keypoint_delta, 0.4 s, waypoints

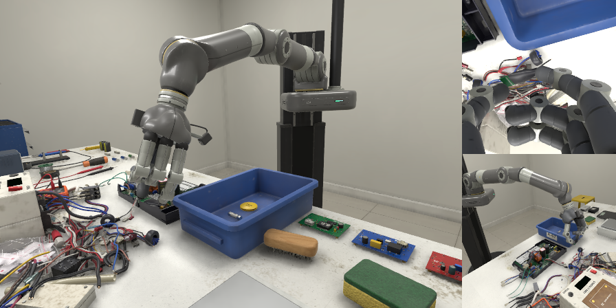R -171 186 486, -27 91 -32, 48 -16 -86, 7, tips 0 -54 173, 30 4 174, 0 -24 130, -30 -24 130. Camera 293, -1 23 97, 100 5 0

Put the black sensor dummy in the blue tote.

R522468506503499494496501506t500504500i500494497m500500500r500500500
